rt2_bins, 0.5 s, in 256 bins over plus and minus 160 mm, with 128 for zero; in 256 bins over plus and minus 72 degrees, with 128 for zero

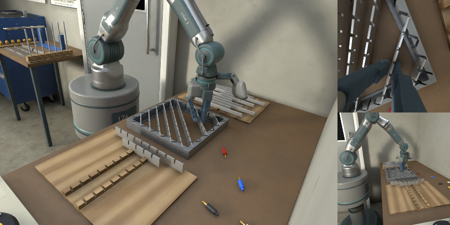R 549 68 852, 0 1 -100, 65 76 1, 11. Base. Camera 954 -575 1273, -59 66 -47, 72 69 6

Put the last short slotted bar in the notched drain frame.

0 126 86 164 127 129 143 224 128 128 128
